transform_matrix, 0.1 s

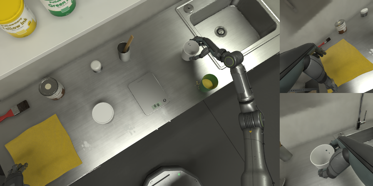R 848 -536 103, 37 64 -67, 87 -50 0, 76, tips 18 10 148, 25 104 149, 5 102 149, -15 97 145, -33 99 130. L 688 495 203, 0 0 -100, -100 0 0, 114, tips 18 13 147, 25 -124 148, 5 -124 149, -15 -125 145, -33 -123 122. Camera 555 -11 1267, 20 -12 -97, -53 -85 0
right matrix: 0.333 0.867 0.371 0.848 0.581 -0.498 0.644 -0.536 0.743 0.001 -0.669 0.103; gripper: 0.076; thumb: 0.018 0.010 0.148; index: 0.025 0.104 0.149; middle: 0.005 0.102 0.149; ring: -0.015 0.097 0.145; little: -0.033 0.099 0.130
left matrix: 0.000 -1.000 -0.002 0.688 -1.000 0.000 0.001 0.495 -0.001 0.002 -1.000 0.203; gripper: 0.114; thumb: 0.018 0.013 0.147; index: 0.025 -0.124 0.148; middle: 0.005 -0.124 0.149; ring: -0.015 -0.125 0.145; little: -0.033 -0.123 0.122

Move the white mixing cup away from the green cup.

right matrix: 0.333 0.868 0.369 0.855 0.581 -0.497 0.644 -0.496 0.743 0.000 -0.670 0.128; gripper: 0.061; thumb: 0.019 0.027 0.147; index: 0.025 0.092 0.149; middle: 0.005 0.095 0.148
left matrix: 0.000 -1.000 -0.001 0.688 -1.000 0.000 0.000 0.495 0.000 0.001 -1.000 0.203
